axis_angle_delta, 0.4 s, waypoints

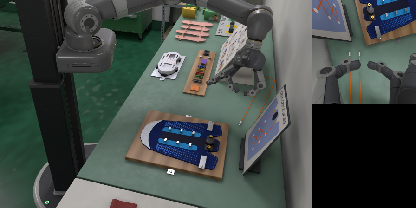R 672 -163 928, -15 -29 -94, -84 54 -4, 17, tips 0 -21 158, 30 125 157, 0 19 160, -30 125 157. Base. Camera 324 -1168 1566, 2 82 -57, 100 -1 2

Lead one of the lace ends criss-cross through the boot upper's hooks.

position: 2.7 -0.9 -7.1; rotation: 0.17 0.83 0.53 8.0; gripper: 1.7; thumb: 0.0 0.1 -0.1; index: 0.0 0.0 0.0; middle: 0.0 0.0 0.0; ring: 0.0 0.0 0.0
base: 0.0 0.0 0.0
